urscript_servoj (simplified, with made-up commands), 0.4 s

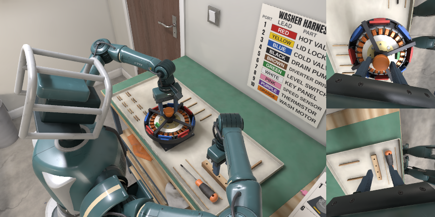R joints 128 53 -116 112 -67 86 -37, 407 -233 157, 0 1 -100, -100 -1 0, 46. L joints 115 35 -103 105 -70 86 -38, 428 120 145, 0 -1 -100, -97 25 0, 53. Torso joints 334. Base. Camera 19 -561 878, 36 65 -67, 83 -55 -7
right: servoj([2.2348, 0.9202, -2.0317, 1.9586, -1.1735, 1.5069, -0.6497])
right: rq_move(149)
left: servoj([1.9996, 0.6088, -1.7956, 1.8240, -1.2195, 1.5070, -0.6629])
left: rq_move(132)
set_torso([0.334])
set_base([0.000, 0.000, 0.0000])

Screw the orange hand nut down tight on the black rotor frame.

right: servoj([2.2354, 0.9204, -2.0311, 1.9580, -1.1725, 1.5082, -0.6501])
left: servoj([2.0867, 0.5887, -1.9029, 1.8256, -1.1606, 1.4384, 0.2458])
set_base([0.000, 0.000, -0.0003])
